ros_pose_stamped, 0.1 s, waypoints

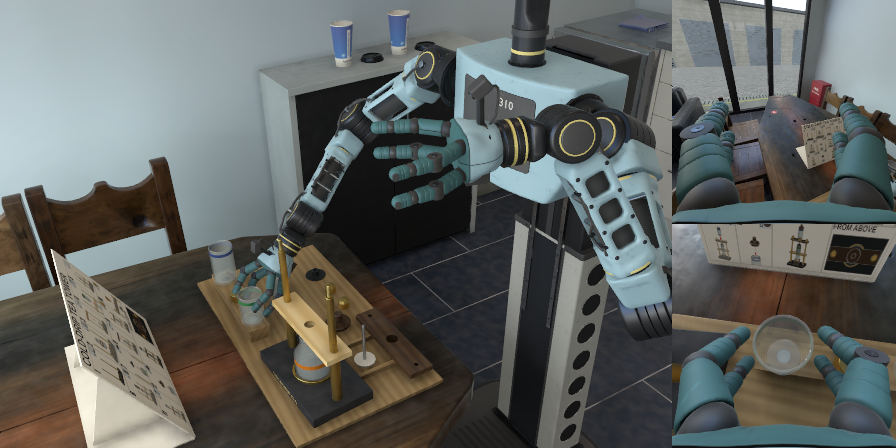R 562 -271 95, 72 11 -68, 16 -99 0, 70, tips 19 -43 131, 19 43 131, -19 43 131, -19 -43 131. L 518 270 645, 93 -37 -7, -37 -93 2, 112, tips 19 66 131, 19 -66 131, -19 -66 131, -19 66 131. Base. Camera 900 886 992, -38 -77 -51, -88 47 -6
right_pose: {position: {x: 0.5620, y: -0.2712, z: 0.0954}, orientation: {x: -0.914, y: -0.073, z: -0.398, w: 0.031}}
right_gripper: {position: 0.0697}
right_thumb: {thumb_x: 0.0188, thumb_y: -0.0428, thumb_z: 0.1312}
right_index: {index_x: 0.0186, index_y: 0.0431, index_z: 0.1310}
right_middle: {middle_x: -0.0186, middle_y: 0.0432, middle_z: 0.1312}
right_ring: {ring_x: -0.0186, ring_y: -0.0428, ring_z: 0.1308}
left_pose: {position: {x: 0.5180, y: 0.2701, z: 0.6451}, orientation: {x: 0.720, y: -0.129, z: 0.668, w: 0.137}}
left_gripper: {position: 0.1117}
left_thumb: {thumb_x: 0.0186, thumb_y: 0.0661, thumb_z: 0.1310}
left_index: {index_x: 0.0186, index_y: -0.0661, index_z: 0.1310}
left_middle: {middle_x: -0.0186, middle_y: -0.0661, middle_z: 0.1310}
left_ring: {ring_x: -0.0186, ring_y: 0.0661, ring_z: 0.1310}
base: {forward: 0.0000, left: 0.0000, turn_left: 0.000}

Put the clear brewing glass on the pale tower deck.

right_pose: {position: {x: 0.5627, y: -0.2707, z: 0.0924}, orientation: {x: -0.914, y: -0.072, z: -0.399, w: 0.029}}
right_thumb: {thumb_x: 0.0188, thumb_y: -0.0429, thumb_z: 0.1312}
right_index: {index_x: 0.0186, index_y: 0.0433, index_z: 0.1310}
right_middle: {middle_x: -0.0186, middle_y: 0.0435, middle_z: 0.1312}
right_ring: {ring_x: -0.0186, ring_y: -0.0430, ring_z: 0.1309}
left_pose: {position: {x: 0.5177, y: 0.2703, z: 0.6452}, orientation: {x: 0.719, y: -0.134, z: 0.667, w: 0.142}}
left_index: {index_x: 0.0186, index_y: -0.0662, index_z: 0.1310}
left_middle: {middle_x: -0.0186, middle_y: -0.0662, middle_z: 0.1310}
base: {forward: 0.0003, left: 0.0005, turn_left: 0.000}
